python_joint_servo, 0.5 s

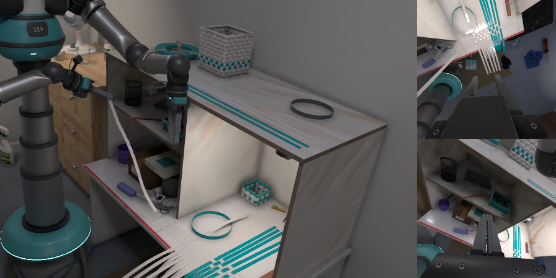R joints 18 20 -70 123 -140 51 -39, 184 198 991, -1 86 -51, 91 22 35, 2. L joints 47 24 -22 66 38 -98 83, 527 239 969, 12 -10 -99, 95 -28 14, 40. Torso joints 370. Camera 1448 -496 1569, -64 62 -45, 65 75 11
right.servo_j([0.321, 0.343, -1.217, 2.140, -2.450, 0.894, -0.689])
right.gripper.move(0.002)
left.servo_j([0.819, 0.418, -0.389, 1.150, 0.668, -1.707, 1.456])
left.gripper.move(0.040)
torso.move(0.370)

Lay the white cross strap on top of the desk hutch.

right.servo_j([0.400, 0.528, -1.281, 2.120, -2.354, 0.532, -1.051])
right.gripper.move(0.000)
left.servo_j([0.792, 0.486, -0.388, 1.275, 0.811, -1.881, 1.296])
left.gripper.move(0.046)
